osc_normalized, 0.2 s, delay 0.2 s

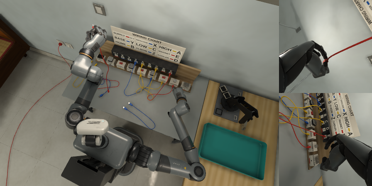R 569 -299 1006, 47 -25 -84, 66 73 15, 16, tips 17 24 108, 26 69 109, 6 44 74, -13 40 66. L 509 232 1494, 75 66 -3, -65 73 -22, 1, tips 16 -32 108, 25 -55 110, 6 -46 63, -14 -43 56. Base. Camera 95 -193 2108, 31 14 -94, 41 -91 0

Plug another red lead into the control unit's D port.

[0.000, 0.000, 0.000, 0.000, 0.000, 0.000, 0.66, 0.000, 0.000, 0.000, 0.000, 0.000, 0.000, 0.000, 0.000, 0.000, 0.000, 0.000, 0.000, 0.000, 0.000, 0.000, 0.000, 0.000, 0.000, 1.00, 0.000, 0.000, 0.000, 0.000, 0.000, 0.000, 0.000, 0.000, 0.000, 0.000, 0.000, 0.000, 0.000, 0.000, 0.000]
